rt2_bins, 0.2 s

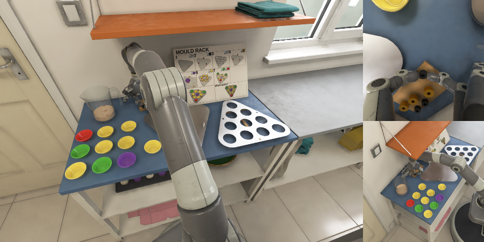R 729 -79 776, 0 0 -100, 92 39 0, 16, tips 0 -22 157, 30 119 162, 0 18 160, -30 119 162. Base. Head -31 42. Camera 12 114 1319, 63 -38 -67, -52 -86 0

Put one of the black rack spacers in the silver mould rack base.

0 128 128 138 128 128 128 253 128 128 128 128 127 128 128 128 128 128 127 128 128 128 128 128 128
